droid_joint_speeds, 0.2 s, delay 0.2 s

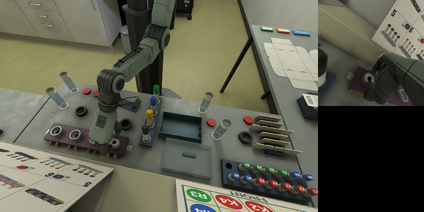R joints 74 20 79 4 -63 -6, 290 -607 41, 0 0 -100, 37 -93 0, 15, tips 22 32 129, 23 79 131, 8 53 78, -14 50 70. Torso joints 755. Base. Camera 572 -648 622, -38 43 -82, 73 68 2

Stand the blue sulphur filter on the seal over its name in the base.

[0.00, 0.00, 0.00, 0.00, 0.00, 0.00, 0.78, 0.000, -0.028, 0.000, -0.003, 0.027, -0.005, 0.000, 0.002, 0.027, 0.000, -0.003, 0.024, 0.000, 0.000, 0.000, 0.00]
